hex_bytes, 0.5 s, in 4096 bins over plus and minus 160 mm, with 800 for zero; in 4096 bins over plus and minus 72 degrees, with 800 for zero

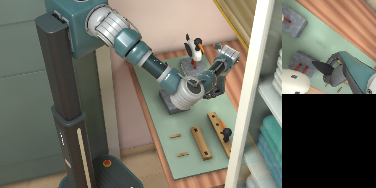R 222 1357 1391, -79 60 -13, 59 80 13, 35, tips 15 21 124, 23 72 125, 6 72 125, -10 43 56, -22 42 51. Base. Camera 2290, -2 70 71, 100 3 0

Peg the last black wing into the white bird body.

B0C75686CB0E808832C9A800800800800800800800800800800800800800800800800800800
